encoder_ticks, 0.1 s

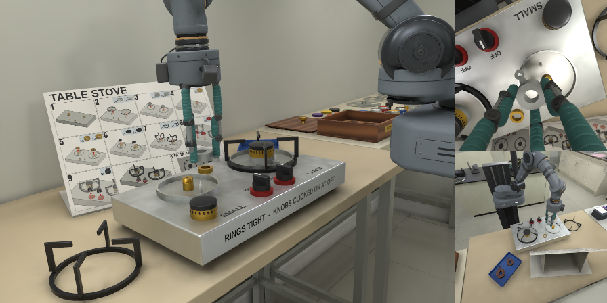R joints -62 36 31 96 -17 63 -9, 474 311 147, -1 0 -100, -32 95 0, 45. Torso joints 800. Camera -94 811 356, 68 -69 -27, -72 -69 -5
1338,2454,2402,3141,1856,2762,1945,45,800

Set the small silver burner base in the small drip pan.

1329,2436,2452,3087,1862,2757,2012,36,800
